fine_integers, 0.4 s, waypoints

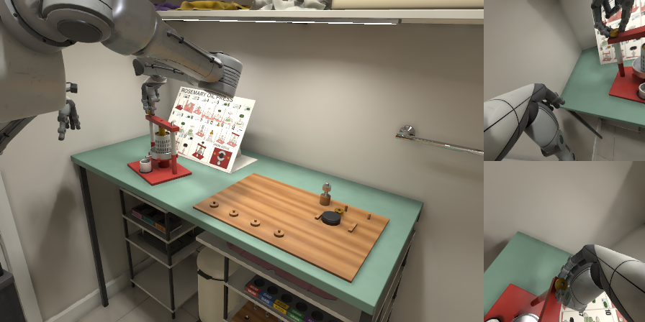R 629 106 1065, -2 -1 -100, 51 86 -2, 17, tips 16 35 133, 25 69 135, 6 67 134, -11 44 66. L 371 237 1032, 0 0 -100, -82 -57 0, 104, tips 9 10 133, 25 -112 135, 6 -113 135, -11 -113 131. Base. Camera -316 -718 1370, 84 38 -38, 43 -90 3
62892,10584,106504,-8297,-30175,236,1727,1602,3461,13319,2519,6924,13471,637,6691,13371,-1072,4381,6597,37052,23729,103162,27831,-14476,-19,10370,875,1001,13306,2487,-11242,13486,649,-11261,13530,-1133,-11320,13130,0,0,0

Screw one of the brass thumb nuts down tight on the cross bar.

62792,10803,106634,-19059,-24981,57,232,1646,4384,13083,2454,6390,13327,650,6334,13252,-1074,4384,6360,37032,23713,103167,27836,-14477,-14,10370,876,1001,13306,2488,-11244,13485,649,-11260,13530,-1132,-11320,13130,-5,-7,-1
